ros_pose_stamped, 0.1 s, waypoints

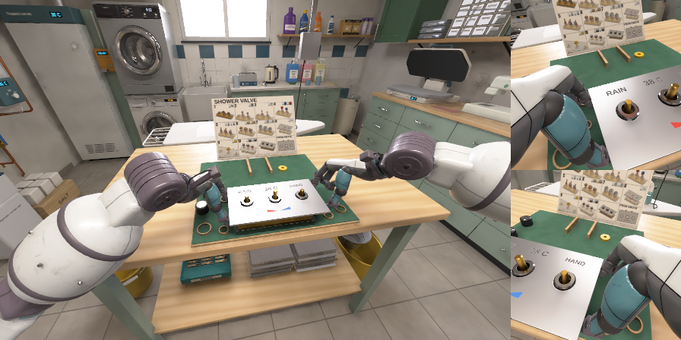R 654 -295 88, 0 43 -90, 100 0 0, 53, tips 19 8 153, 20 109 154, 9 54 91. L 658 -2 82, 0 -43 -90, -100 1 0, 52, tips 19 -8 153, 20 -107 154, 9 -54 91. Base. Head -10 33. Camera 239 -15 479, 83 -14 -55, -17 -99 0
right_pose: {position: {x: 0.6538, y: -0.2953, z: 0.0882}, orientation: {x: -0.691, y: -0.689, z: -0.153, w: 0.156}}
right_gripper: {position: 0.0530}
right_thumb: {thumb_x: 0.0187, thumb_y: 0.0080, thumb_z: 0.1533}
right_index: {index_x: 0.0200, index_y: 0.1086, index_z: 0.1543}
right_middle: {middle_x: 0.0086, middle_y: 0.0543, middle_z: 0.0909}
left_pose: {position: {x: 0.6577, y: -0.0017, z: 0.0822}, orientation: {x: 0.688, y: -0.692, z: 0.154, w: 0.157}}
left_gripper: {position: 0.0523}
left_thumb: {thumb_x: 0.0187, thumb_y: -0.0082, thumb_z: 0.1530}
left_index: {index_x: 0.0200, index_y: -0.1075, index_z: 0.1542}
left_middle: {middle_x: 0.0086, middle_y: -0.0542, middle_z: 0.0912}
base: {forward: 0.0000, left: 0.0000, turn_left: 0.000}
head: {pan: -0.173, tilt: 0.577}

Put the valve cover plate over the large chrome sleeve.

right_pose: {position: {x: 0.6537, y: -0.2931, z: 0.0889}, orientation: {x: -0.689, y: -0.692, z: -0.153, w: 0.156}}
right_gripper: {position: 0.0528}
right_thumb: {thumb_x: 0.0210, thumb_y: 0.0085, thumb_z: 0.1535}
right_index: {index_x: 0.0217, index_y: 0.1084, index_z: 0.1546}
right_middle: {middle_x: 0.0086, middle_y: 0.0543, middle_z: 0.0908}
left_pose: {position: {x: 0.6574, y: -0.0036, z: 0.0814}, orientation: {x: 0.688, y: -0.692, z: 0.155, w: 0.157}}
left_gripper: {position: 0.0527}
left_thumb: {thumb_x: 0.0213, thumb_y: -0.0084, thumb_z: 0.1532}
left_index: {index_x: 0.0216, index_y: -0.1063, index_z: 0.1546}
left_middle: {middle_x: 0.0086, middle_y: -0.0542, middle_z: 0.0911}
base: {forward: 0.0003, left: -0.0001, turn_left: 0.000}
head: {pan: -0.173, tilt: 0.579}
